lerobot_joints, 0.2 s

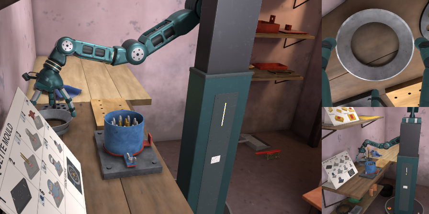R joints -88 51 52 18 -67 153, 70 614 76, -1 0 -100, 39 -92 0, 148, tips 0 -84 153, 73 42 152, -73 42 153. Torso joints 635. Base. Camera -979 740 539, 80 -45 -39, -46 -89 8
{"j1.pos": -88.0, "j2.pos": 51.2, "j3.pos": 51.7, "j4.pos": 17.6, "j5.pos": -66.8, "j6.pos": 153.4, "grip.pos": 100, "thumb_x.pos": 0.0, "thumb_y.pos": -84.1, "thumb_z.pos": 152.6, "index_x.pos": 73.0, "index_y.pos": 42.2, "index_z.pos": 152.4, "middle_x.pos": -73.1, "middle_y.pos": 42.2, "middle_z.pos": 152.9, "t1.pos": 634.9, "forward.pos": 0.0, "left.pos": 0.0, "turn_left.pos": 0.0}

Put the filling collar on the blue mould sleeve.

{"j1.pos": -87.9, "j2.pos": 53.3, "j3.pos": 46.3, "j4.pos": 16.3, "j5.pos": -62.7, "j6.pos": 155.0, "grip.pos": 100, "thumb_x.pos": 0.0, "thumb_y.pos": -84.8, "thumb_z.pos": 152.9, "index_x.pos": 73.0, "index_y.pos": 42.1, "index_z.pos": 152.5, "middle_x.pos": -73.1, "middle_y.pos": 42.1, "middle_z.pos": 153.0, "t1.pos": 634.8, "forward.pos": 0.1, "left.pos": 0.0, "turn_left.pos": 0.0}
